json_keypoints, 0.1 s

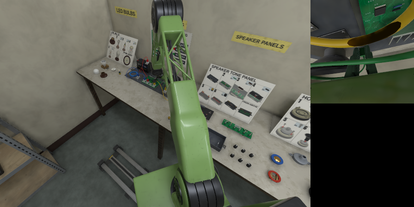R 943 -209 28, 33 -46 -82, 82 58 1, 15. Base. Camera 16 171 785, 65 -20 -74, -29 -96 0
{"arm": {"points": [903.2, -153.5, 126.5, 928.8, -218.9, 27.7, 957.2, -198.7, 27.9]}, "base": [0.0, 0.0, 0.000]}

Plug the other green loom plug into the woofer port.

{"arm": {"points": [902.4, -152.3, 128.1, 922.1, -222.6, 29.7, 962.0, -194.3, 29.7]}, "base": [0.0, -0.2, 0.000]}
